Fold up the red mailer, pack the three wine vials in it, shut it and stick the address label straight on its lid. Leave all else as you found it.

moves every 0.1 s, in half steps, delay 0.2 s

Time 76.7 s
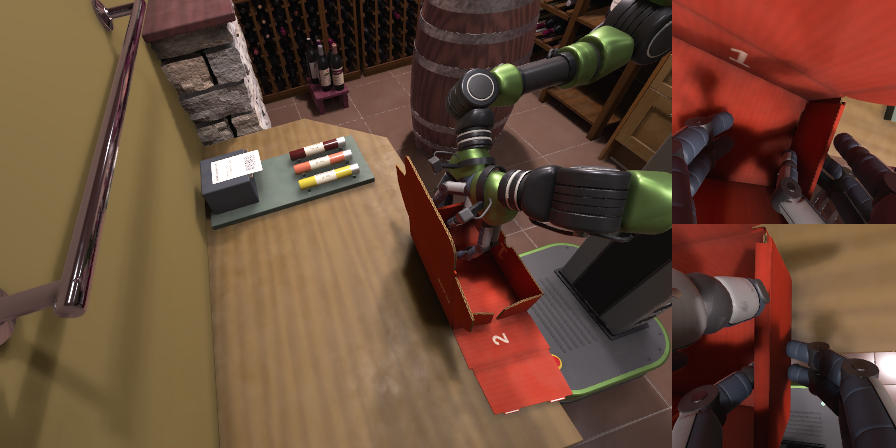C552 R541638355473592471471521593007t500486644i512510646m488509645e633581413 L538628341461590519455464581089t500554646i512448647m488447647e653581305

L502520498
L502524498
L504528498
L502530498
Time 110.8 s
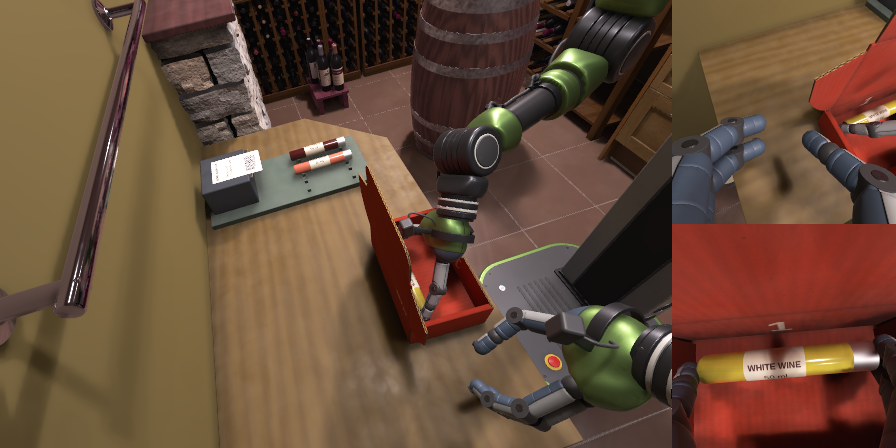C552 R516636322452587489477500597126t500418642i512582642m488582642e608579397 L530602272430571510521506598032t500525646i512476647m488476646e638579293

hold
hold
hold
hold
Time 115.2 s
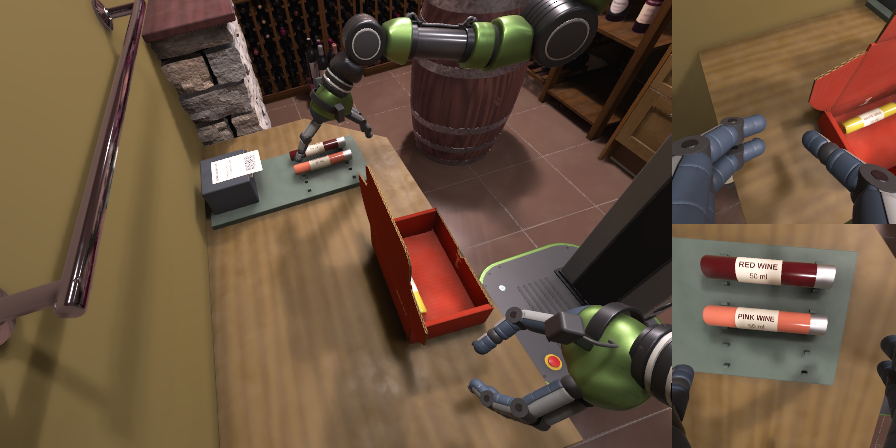C552 R481621403493599510591502540126t500413638i512587638m488587639e587573409 L530602272430571510521506598032t500525646i512476647m488476646e638579293

hold
hold
hold
hold
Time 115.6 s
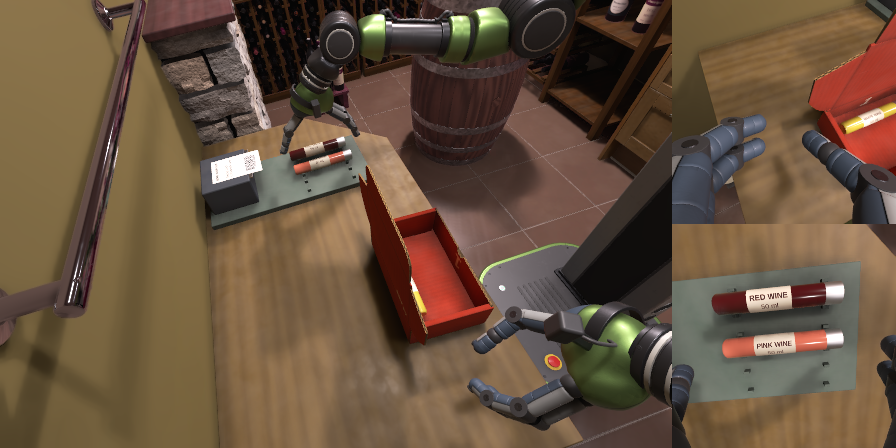C552 R475621407498600508596500528126t500413638i512587638m488587639e579569409 L530602273430571510521506598032t500525646i512476647m488476646e638579293

hold
hold
R502500500
hold
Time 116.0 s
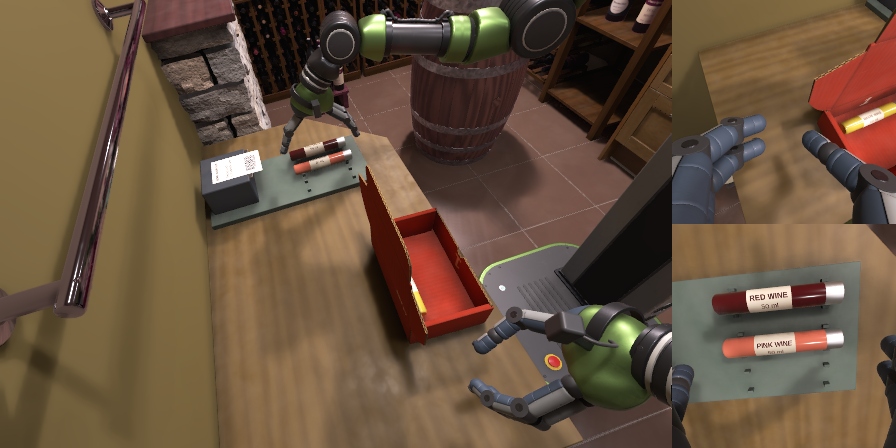C552 R475621406498600508596500528126t500413638i512587638m488587639e579569409 L530602272430571510521506598032t500525646i512476647m488476646e638579293

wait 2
R502522500t500496497i500504498m500503497
R500546498
R502560498500498500500i500503498
R500560498m500502499
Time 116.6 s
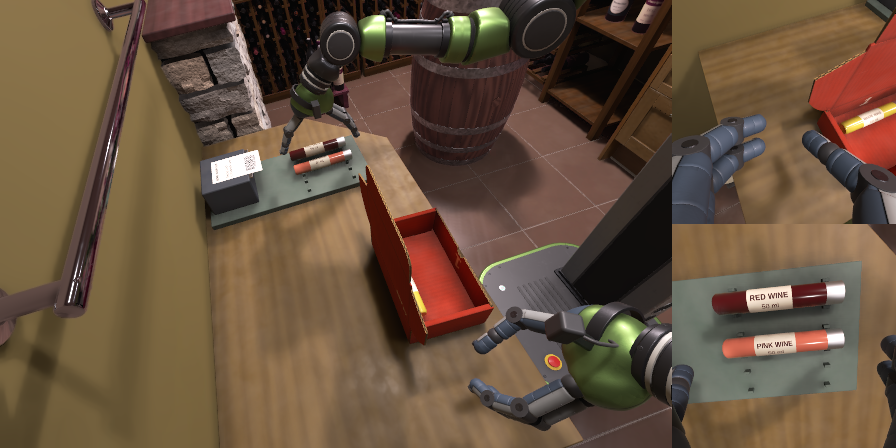C552 R474622406498600508596500528126t500412637i512587638m488587639e579569409 L530602273430571510521506598032t500525646i512476647m488476646e638579293

R502556500
R502550500
R502534500
R502518500
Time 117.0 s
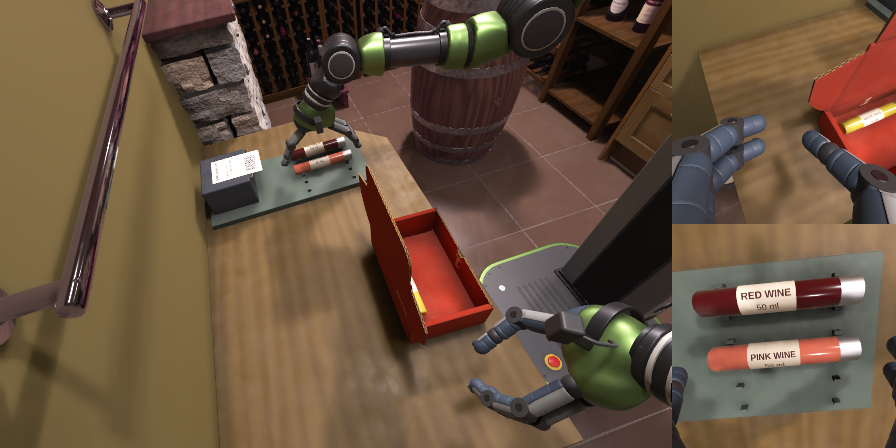C552 R474632406498600508596499529126t500409635i512590636m488590636e579569409 L530602273430571510521506598032t500525646i512476647m488476646e638579293

hold
hold
hold
Rt500504503i500495503m500495503
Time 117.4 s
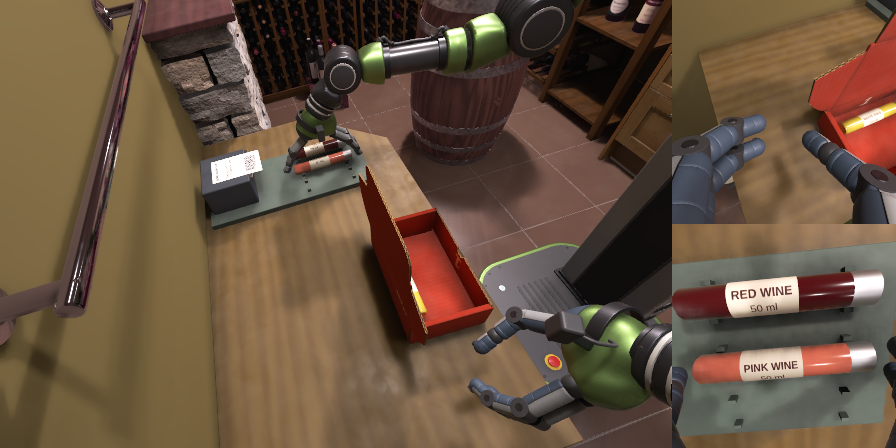C552 R474636406498600508596500529126t500409635i512590636m488591636e578569409 L530602273430571510521506598032t500525646i512476647m488476646e638579293

Rt500512508i500488508m500487508
Rt500512508i500488508m500487508
Rt500511507i500489507m500489507
Rt500501500i500502499m500502499
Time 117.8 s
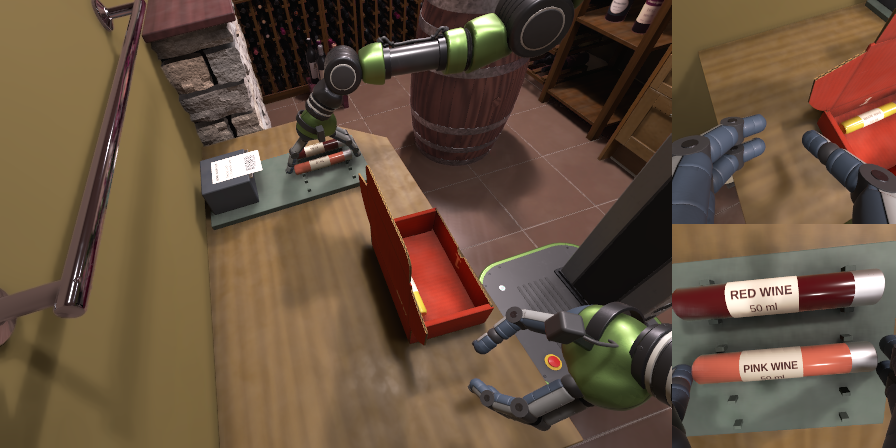C552 R474636406498600508596500529126t500415640i512584641m488583641e578569409 L530602273430571510521506598032t500525646i512476647m488476646e638579293

Rt500505501i500499499m500499499
Rt500509503i500496501m500496501
Ri500494502m500494502
Rt500509504i500493503m500492503
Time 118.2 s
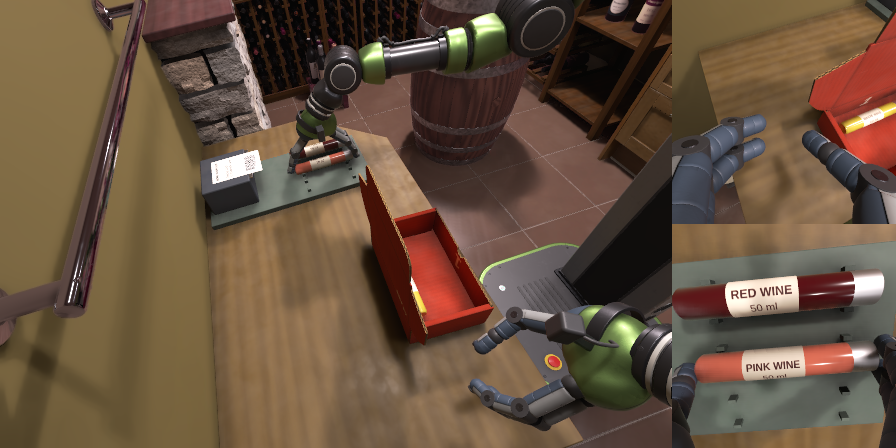C552 R474636406498600508596500529126t500417640i512583641m488583641e578569409 L530602272430571510521506598032t500525646i512476647m488476646e638579293

Rm500492504
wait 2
R502468502
R508440497500496500500
R532422483502480504500
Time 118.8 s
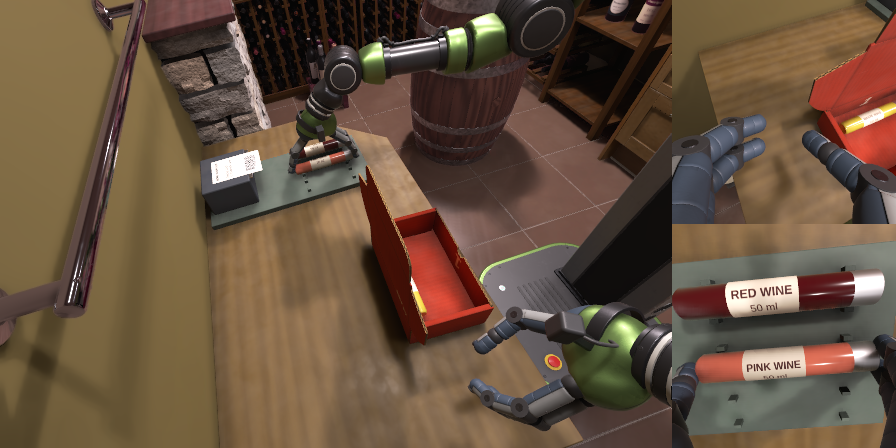C552 R474636406498600508596500529126t500418641i512582641m488582642e578569409 L530602272430571510521506598032t500525646i512476647m488476646e638579293

R565426463503462506500
R597444444505442508500
R616460432505430508500
R623470425505424508500
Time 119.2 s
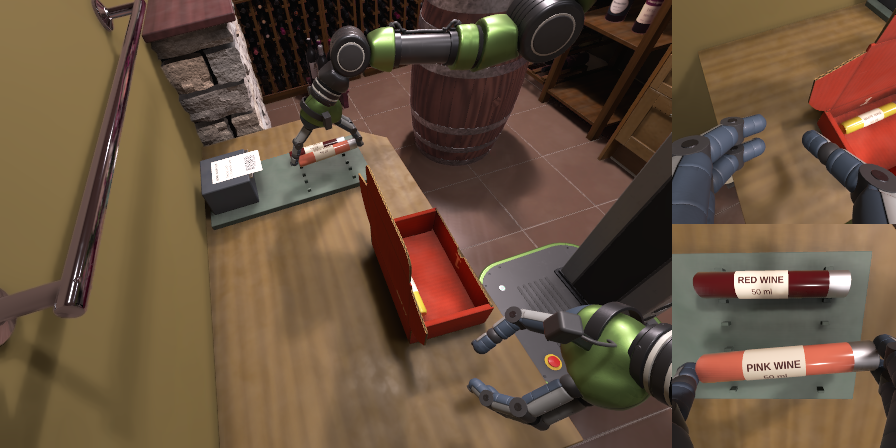C552 R480626403495599509592501540126t500418641i512582641m488582642e584571409 L530602273430571510521506598032t500525646i512476647m488476646e638579293

R625476421505420510500
R618480414505420510500
R609484405505418510500
R594488392505420508500
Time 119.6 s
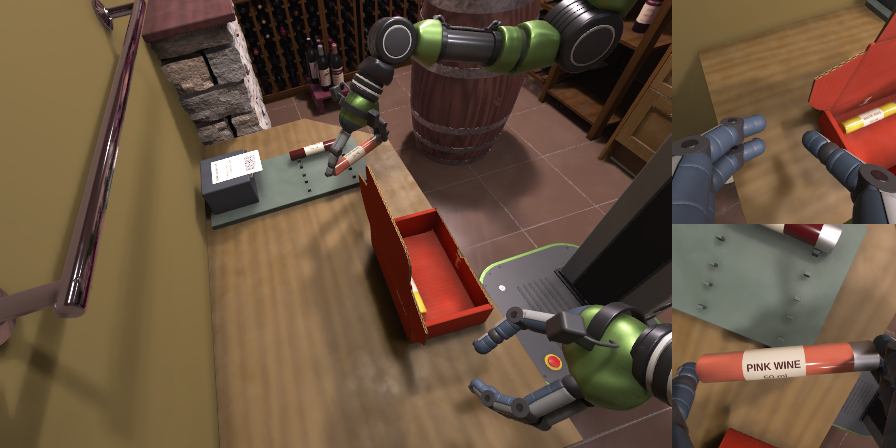C552 R498621391486599509568503573126t500418641i512582641m488582642e601578408 L530602272430571510521506598032t500525646i512476647m488476646e638579293

R578494380503420508500
R561498369503422508500
R548500362503422508500
R540502357503426508500
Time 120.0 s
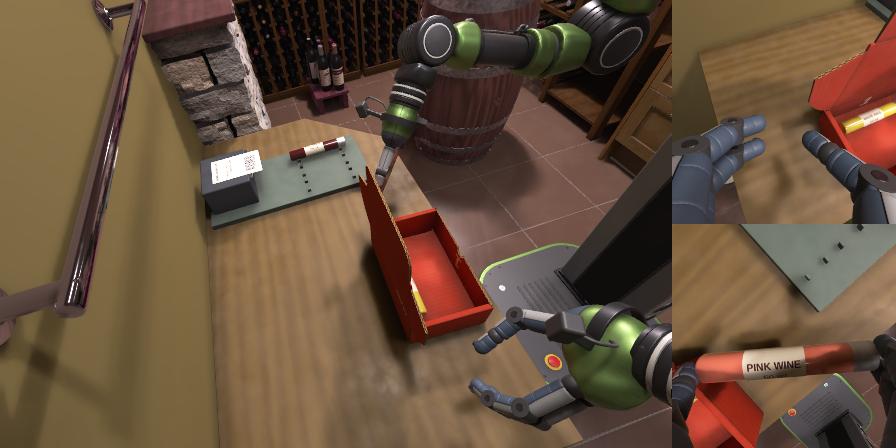C552 R512620374479598504531503595126t500418641i512582641m488582642e612580408 L530602272430571510521506598032t500525646i512476647m488476646e638579293

R534502356503432508500
R533502354503444506500
R536500356502458504500
R538500355500474502500
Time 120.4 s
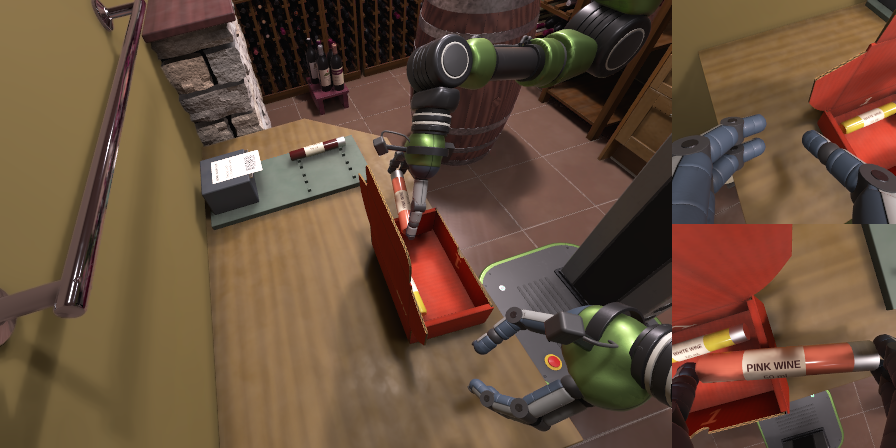C552 R517620351474597497492501600126t500418641i512582641m488582642e610580404 L530602272430571510521506598032t500525646i512476647m488476646e638579293

R536498364498486502500
R528498401
R516498442t500508504i500492504m500493503
R508498477
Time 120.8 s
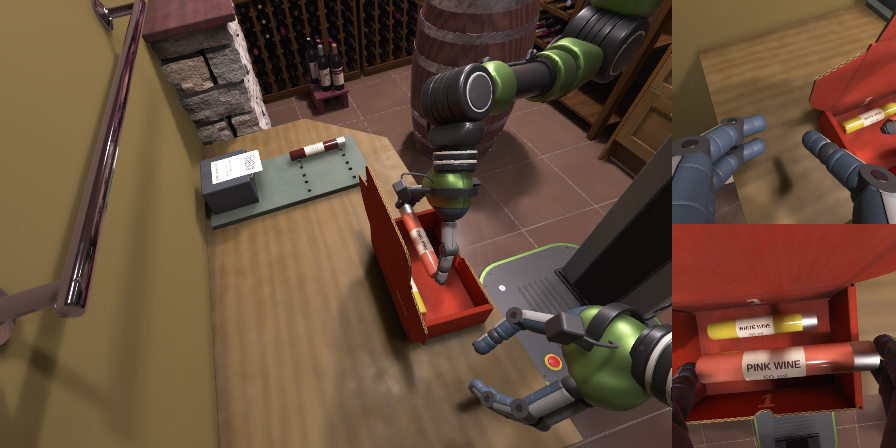C552 R522620329473596494478500597126t500418641i512582641m488582642e605578398 L530602272430571510521506598032t500525646i512476647m488476646e638579293

hold
hold
hold
hold
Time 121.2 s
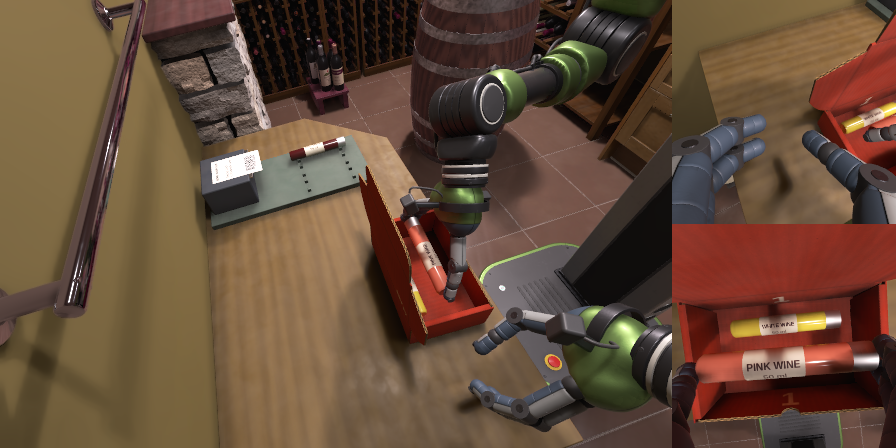C552 R524620324473596494477500597126t500418641i512582642m488582642e604578395 L530602272430571510521506598032t500525646i512476647m488476646e638579293

hold
R502498504
hold
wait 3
R502524502
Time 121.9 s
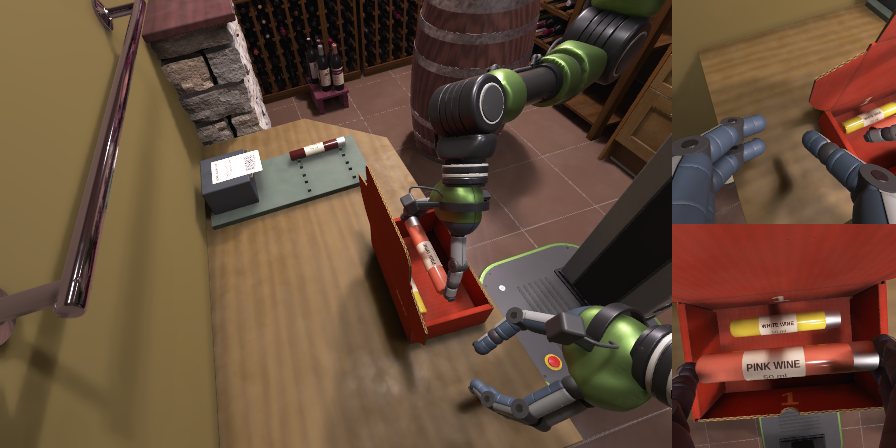C552 R524620324473596493477500597126t500418641i512582642m488582642e604578395 L530602272430571510521506598032t500525646i512476647m488476646e638579293

R502552502
R502574502
R502580502
R502572502
R502558502
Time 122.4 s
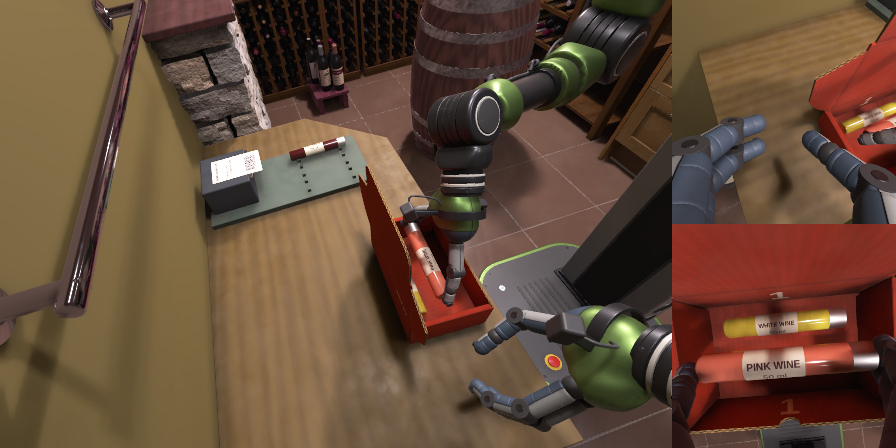C552 R524627324473596493477500597126t500418641i512582642m488582642e605578396 L530602272430571510521506598032t500525646i512476647m488476646e638579293

R502544502
R500532502
R502520502
hold
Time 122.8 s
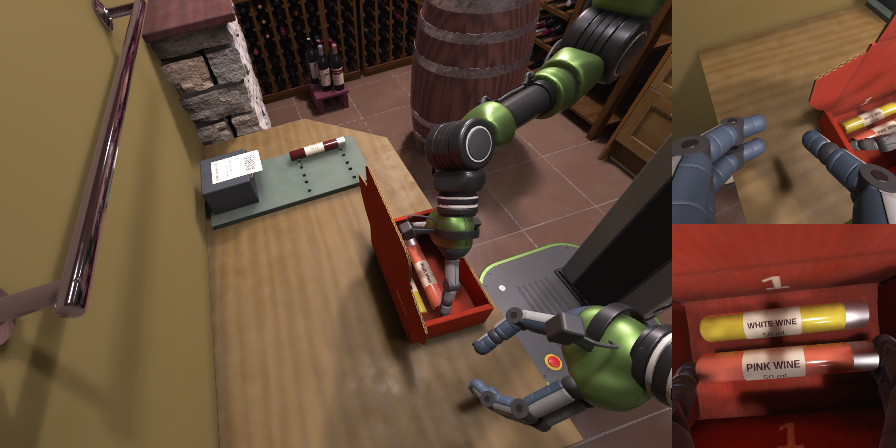C552 R524637324473596493477500597126t500418641i512582642m488582642e605578396 L530602272430571510521506598032t500525646i512476647m488476646e638579293

hold
hold
R500498502
hold
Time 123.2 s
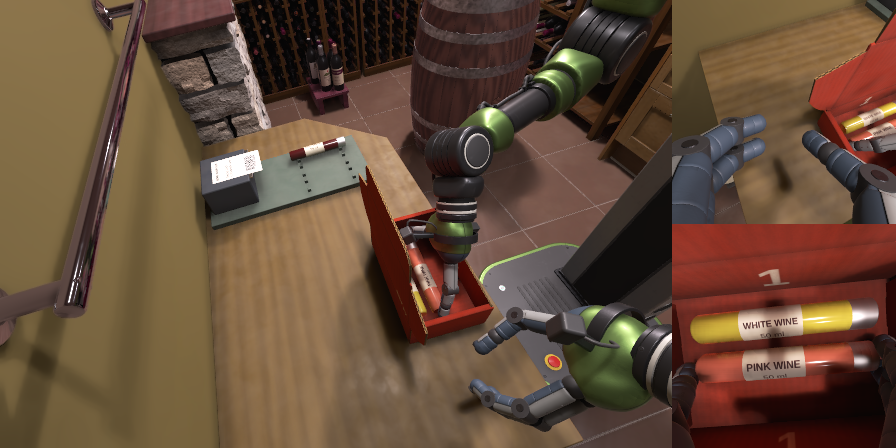C552 R524639324473596494477500597126t500418641i512582642m488582642e605578395 L530602272430571510521506598032t500525646i512476647m488476646e638579293

hold
hold
hold
hold
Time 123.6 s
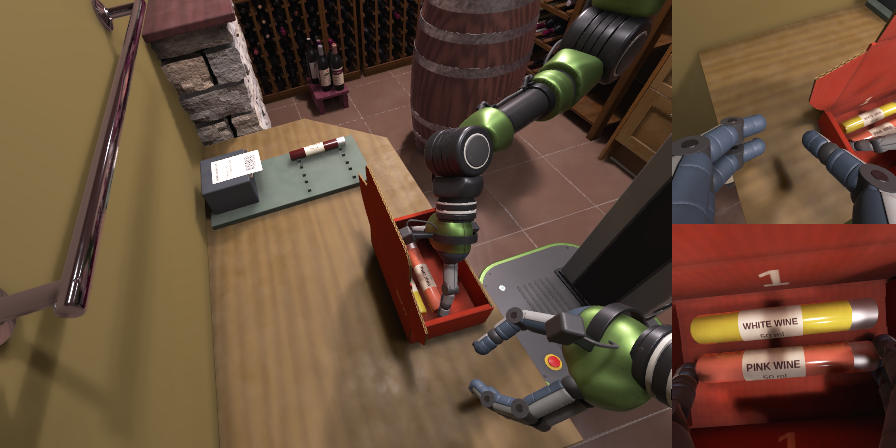C552 R524639324473596494477500597126t500418641i512582642m488582642e605578395 L530602272430571511521506598032t500525646i512476647m488476646e638579293

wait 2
Rt500507503i500493502
Rt500503501i500497501m500497501
Rt500499500i500501500m500501500
Rt500499499i500502499m500502499
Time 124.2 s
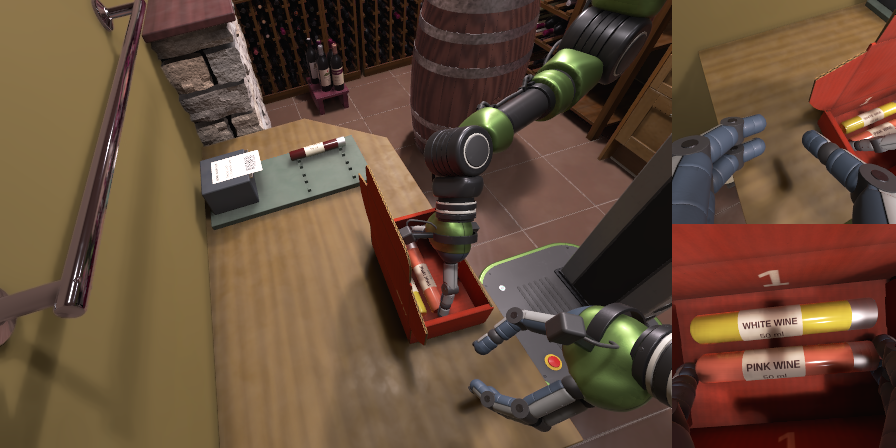C552 R524639324473596494477500597126t500418641i512582642m488582642e605578395 L530602272430571511521506598032t500525646i512476647m488476646e638579293

Rt500498498i500502498m500503498
Ri500502499
Rm500501499
Rt500498500i500502499
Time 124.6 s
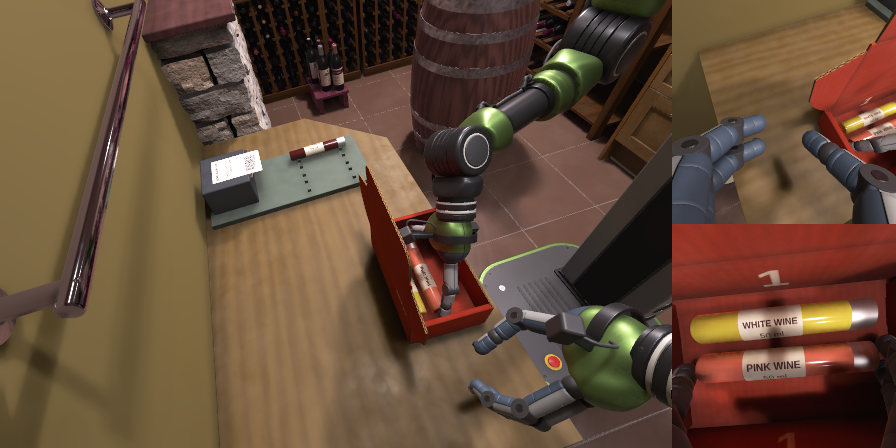C552 R524639324473596493477500597126t500416639i512584640m488584640e605578395 L530602272430571511521506598032t500525646i512476647m488476646e638579293

Rt500498499m500501499
Ri500501499
Rt500499499
Rm500501500
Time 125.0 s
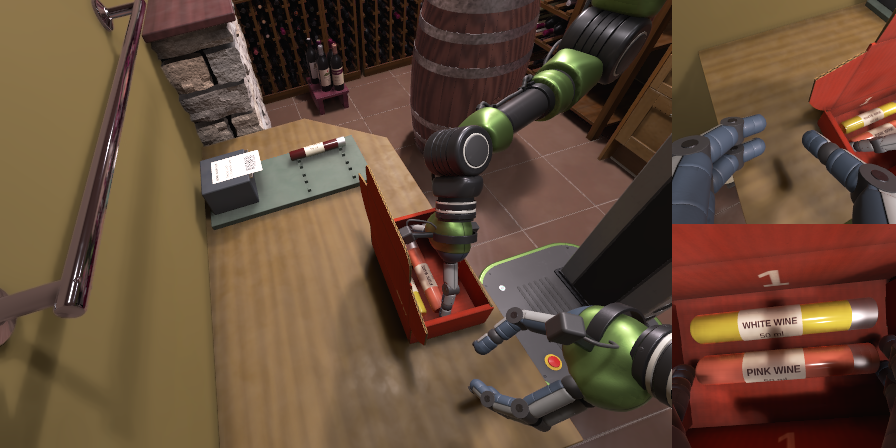C552 R524639324473596493477500597126t500414638i512586639m488585639e605578395 L530602272430571511521506598032t500525646i512476647m488476646e638579293

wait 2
R502484502
R502462502
R502428502
R502396502
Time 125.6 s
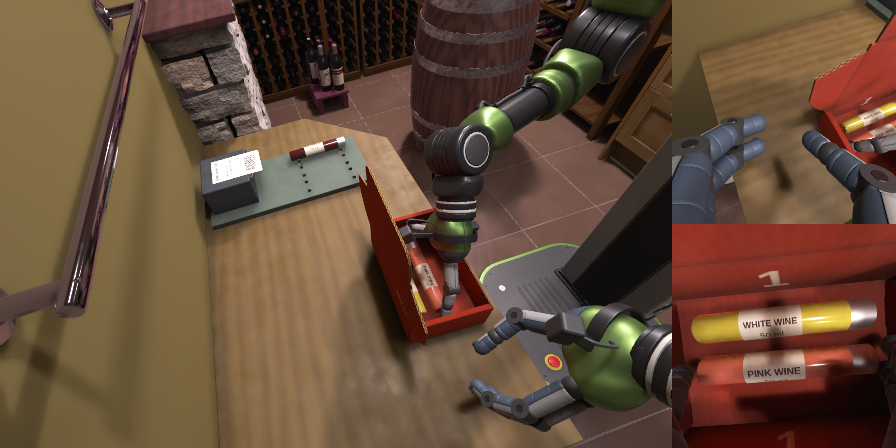C552 R524638324473596493477500597126t500413638i512586639m488587639e605578395 L530602272430571511521506598032t500525646i512476647m488476646e638579293

R495394527
R485416566
R476448605502504498500
R471472630500512498500
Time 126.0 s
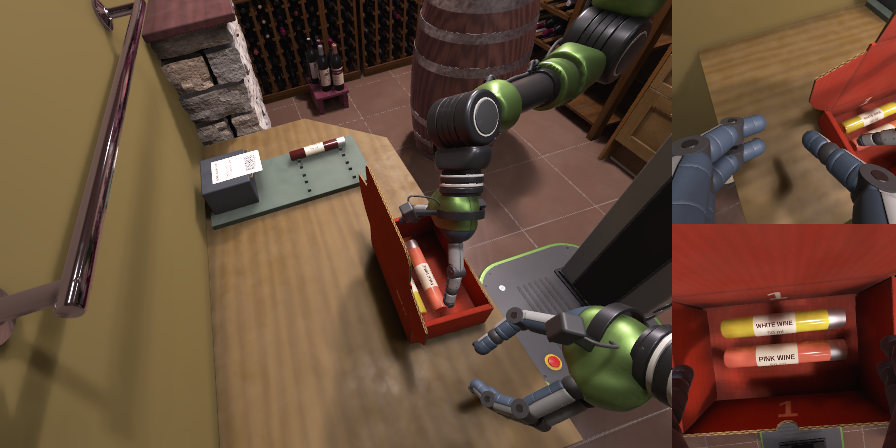C552 R523624326473596493477500597126t500413638i512586639m488587639e605578396 L530602272430571511521506598032t500525646i512476647m488476646e638579293

R472486640500524496500
R472492642498540496500
R472496644497554494500
R472498642497564492500
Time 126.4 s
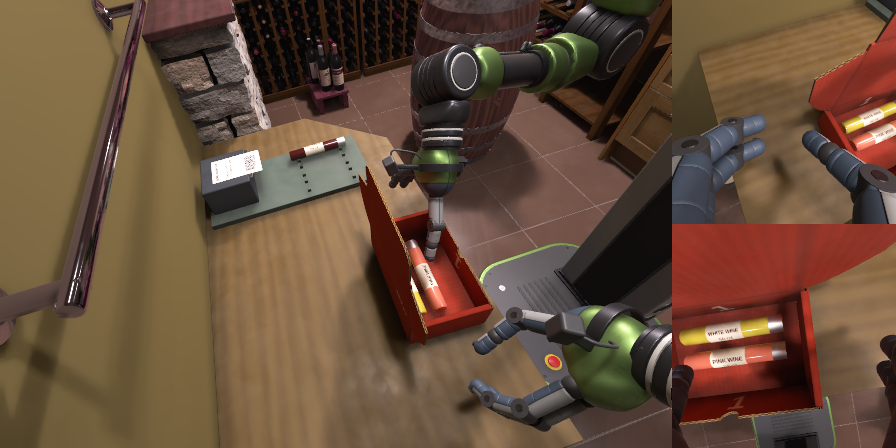C552 R519619345474596495484501599126t500413638i512586639m488587639e607579401 L530602272430571511521506598032t500525646i512476647m488476646e638579293

R468498642497570492500
R464500638497572492500
R451500636497572492500
R439502629495572492500
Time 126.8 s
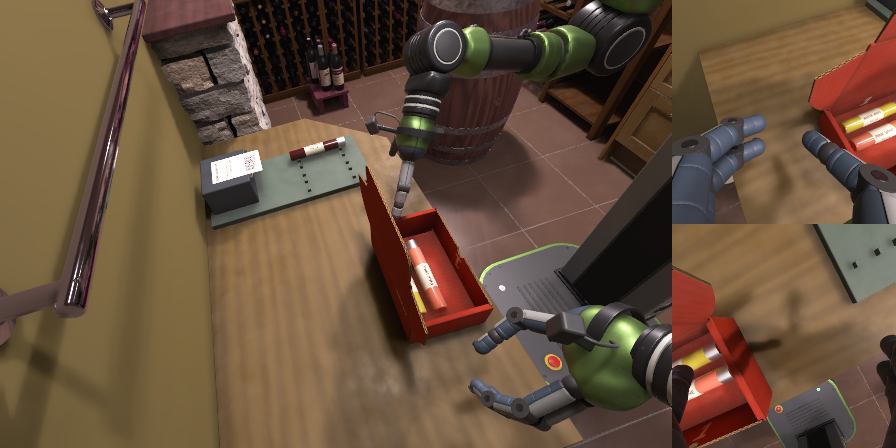C552 R514619368477597501518503598126t500413638i512586639m488587639e612580406 L530602272430571511521506598032t500525646i512476647m488476646e638579293

R424502622495570492500
R411504614497568492500
R402504606497566492500
R396504601497564492500
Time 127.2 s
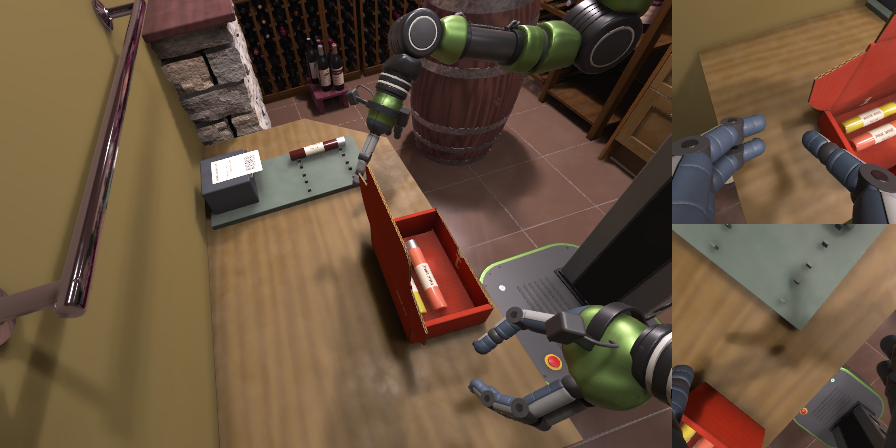C552 R505620388484598506554504584126t500413638i512586639m488587639e609580408 L530602272430571510521506598032t500525646i512476647m488476646e638579293

R393502597497564494500
R391502597497564494500
R391502595497564494500
R391502595497562494500
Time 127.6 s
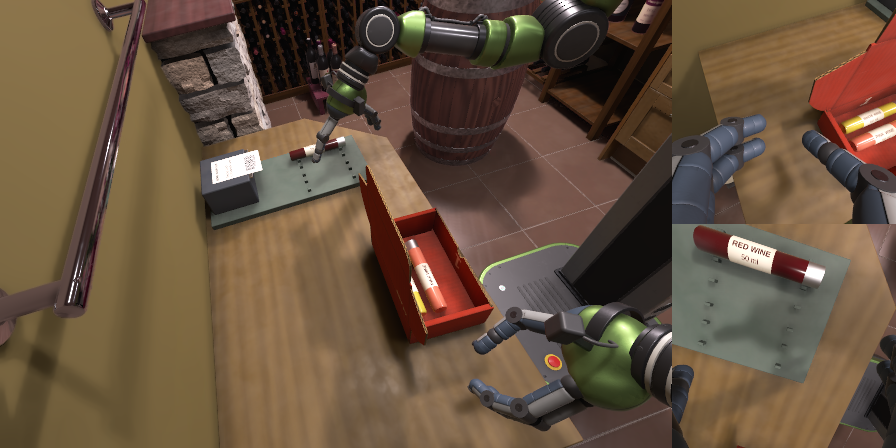C552 R488621404491599508580502560126t500413638i512586639m488587639e596576410 L530602272430571510521506598032t500525646i512476647m488476646e638579293

R413502577498550496500
R447500550498532498500
hold
hold
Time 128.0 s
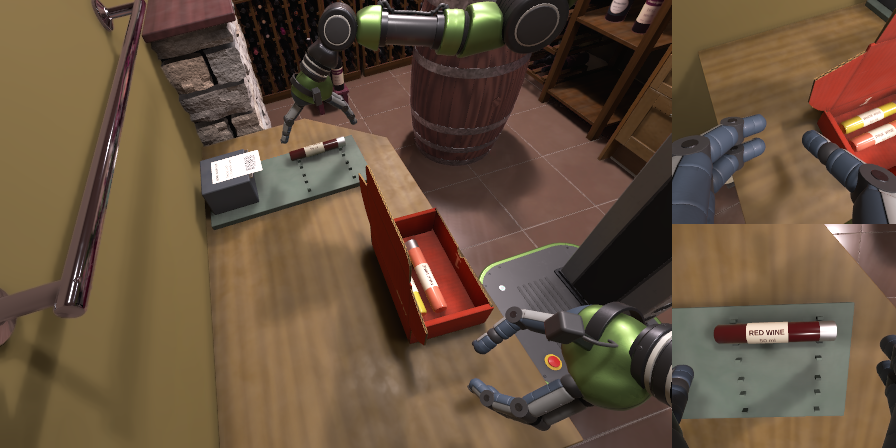C552 R473621418497600508595500532126t500413638i512586639m488587639e579569413 L530602273430571510521506598032t500525646i512476647m488476646e638579293

R500496502
hold
Rt500498499i500502499m500502499
R500514500t500495497i500504497m500504497
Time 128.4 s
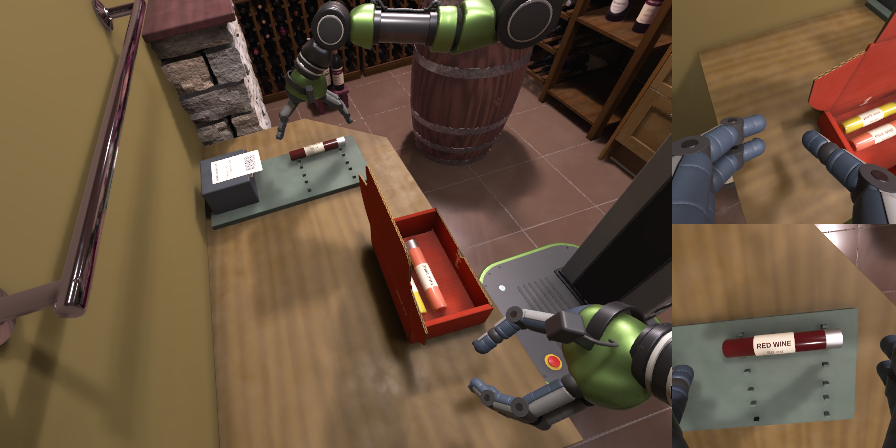C552 R471621420498600508596500527126t500413638i512586639m488587639e576567414 L530602273430571510521506598032t500525646i512476647m488476646e638579293

R500538500t500496497
R502554500
R502560500
R502558500
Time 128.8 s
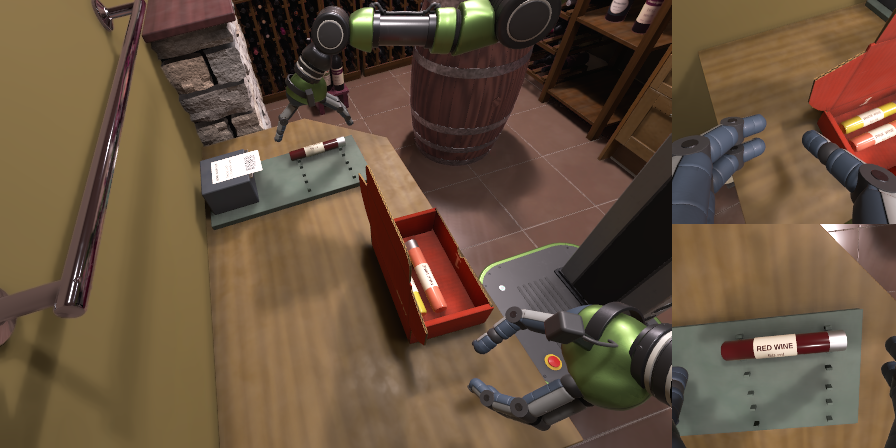C552 R470625420498600508596500528126t500409635i512590637m488590637e575567414 L530602273430571510521506598032t500525646i512476647m488476646e638579293

R502554500
R504542500
hold
R502510500
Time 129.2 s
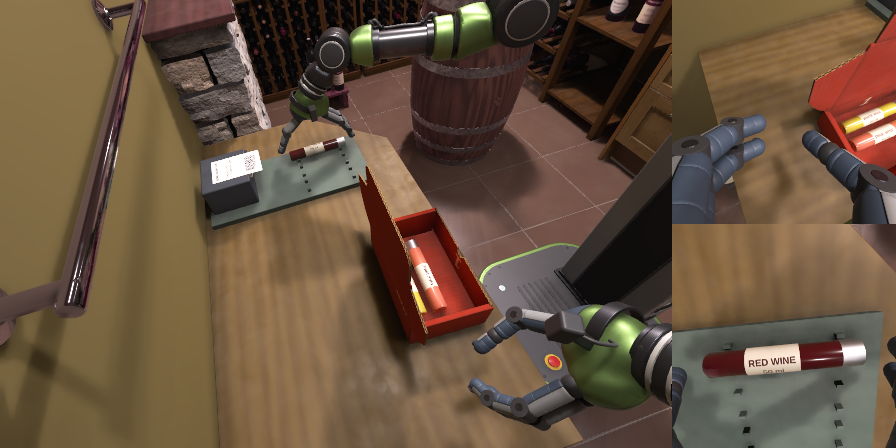C552 R470634420498600508596500528126t500409634i512590636m488590636e575566414 L530602273430571510521506598032t500525646i512476647m488476646e638579293

R502502500
hold
hold
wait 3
R504498498
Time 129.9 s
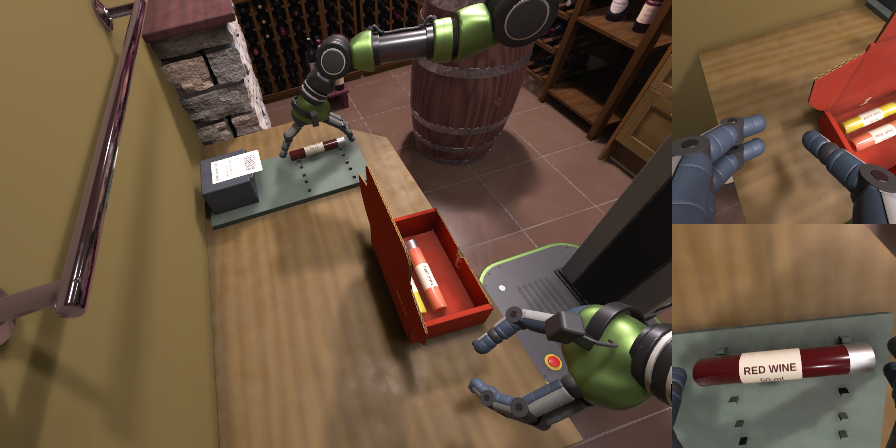C552 R470636420497600508596500528126t500409634i512590636m488590636e574566414 L530602273430571510521506598032t500525646i512476647m488476646e638579293

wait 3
Rt500499500i500499501m500498501
Rt500508506i500491507m500490507
Rt500511508i500488508m500487508
Rt500512508i500487508m500488508
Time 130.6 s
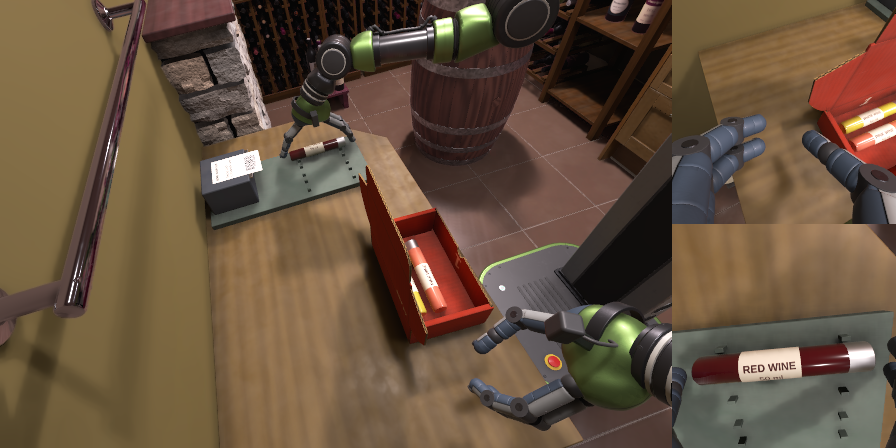C552 R471636420497600508596500528126t500408634i512590636m488590636e574566414 L530602273430571510521506598032t500525646i512476647m488476646e638579293

Rt500502501i500493504m500495503
Rt500502501i500499500m500499500
Rt500507503i500496501m500496501
Rt500512506i500493503m500494503
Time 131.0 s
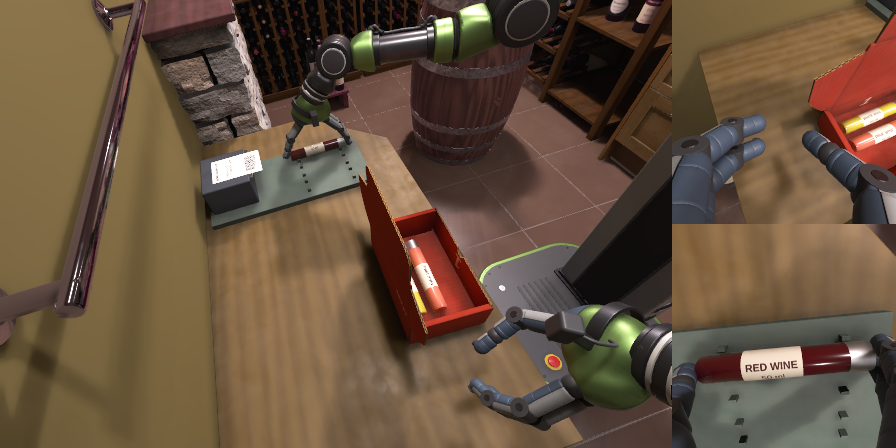C552 R471636420497600508596500528126t500415640i512580643m488581643e574566414 L530602273430571510521506598032t500525646i512476647m488476646e638579293

Rt500514506i500491504m500492504
Rm500491504
Rt500511505
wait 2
R502468500
R508440495500496500500
R528424477500482500500
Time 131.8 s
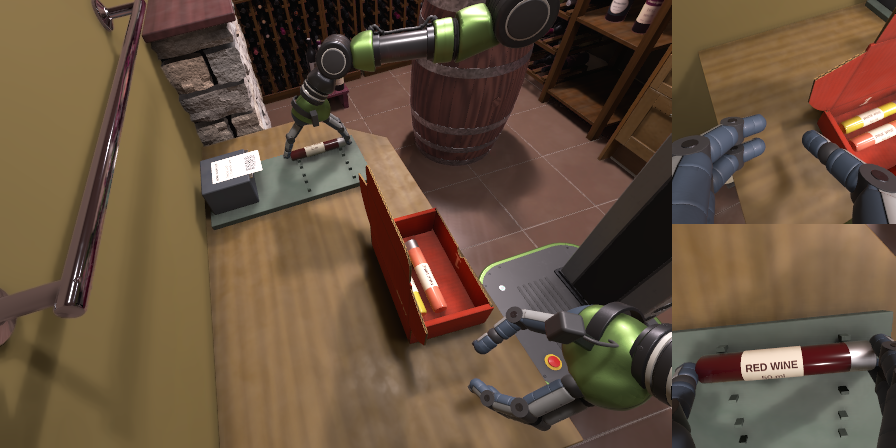C552 R471636420497600508596500528126t500417641i512580643m488580643e574566414 L530602273430571510521506598032t500525646i512476647m488476646e638579293

R557428452500468500500
R585446429500454500500
R602462413502444500500
R611474406500438500500
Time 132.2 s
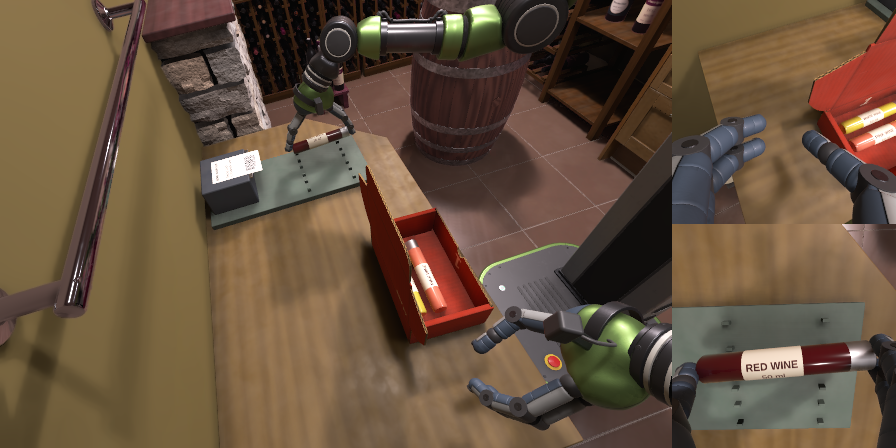C552 R475626416497600508593500537126t500417641i512580643m488580643e579569413 L530602273430571510521506598032t500525646i512476647m488476646e638579293

R613480404500436500500
R613482402500434498500
R613484400500434498500
R608486397500432498500
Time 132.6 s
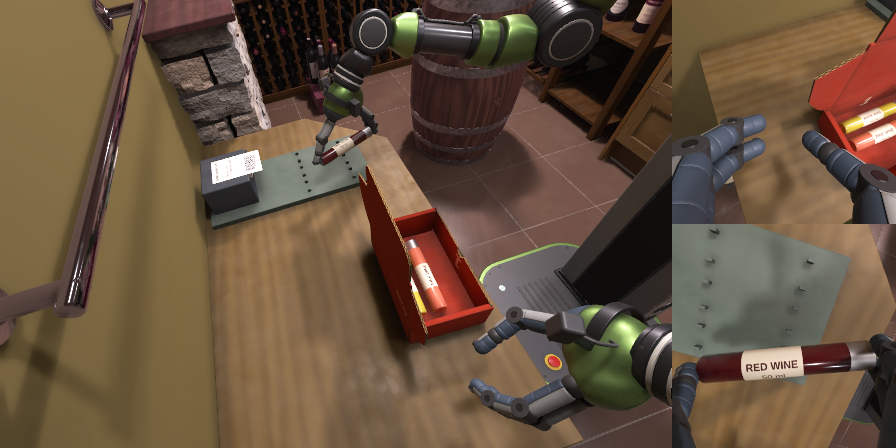C552 R492622401494600507576500565126t500417641i512580643m488580643e593575410 L530602272430571510521506598032t500525646i512476647m488476646e638579293

R604488391498432500500
R595490384498430500500
R586494379498428498500
R577498372500426498500
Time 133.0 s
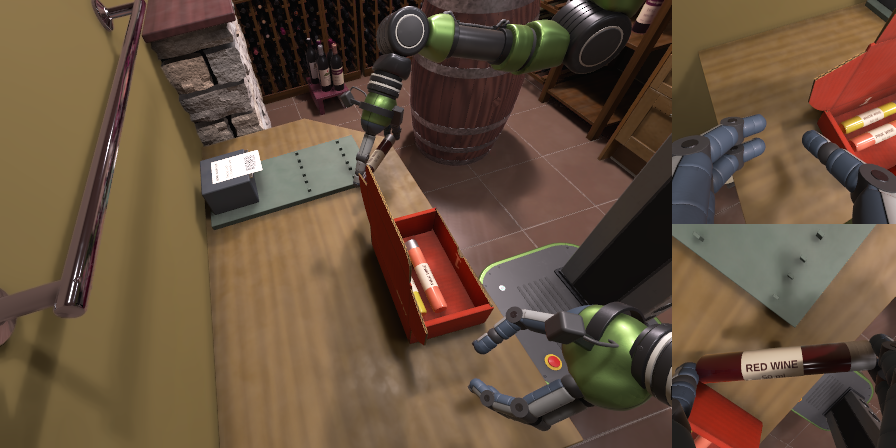C552 R508620384492600505548500588126t500417641i512580643m488580643e605579408 L530602272430571510521506598032t500525646i512476647m488476646e638579293

R571502368500426498500
R565502365498428498500
R561502363498434498500
R556502362498444500500
